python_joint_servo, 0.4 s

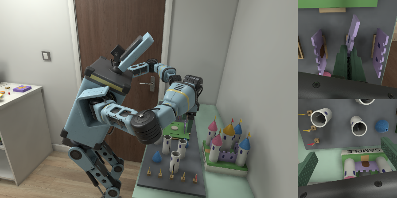R joints 126 53 -78 101 102 -109 52, 478 -290 1112, -1 1 -100, 1 100 1, 110. L joints 129 38 -104 106 -80 83 -48, 482 169 983, 0 1 -100, -91 41 0, 3. Torso joints 427. Base. Camera 258 -1063 1570, 4 92 -40, 100 -2 5
right.servo_j([2.207, 0.918, -1.370, 1.764, 1.788, -1.903, 0.910])
right.gripper.move(0.110)
left.servo_j([2.255, 0.664, -1.810, 1.846, -1.396, 1.448, -0.846])
left.gripper.move(0.003)
torso.move(0.427)
base.move(0.000, 0.000, 0.000)

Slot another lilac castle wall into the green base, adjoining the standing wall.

left.servo_j([2.242, 0.440, -1.742, 1.743, -1.360, 1.474, -1.216])
left.gripper.move(0.000)
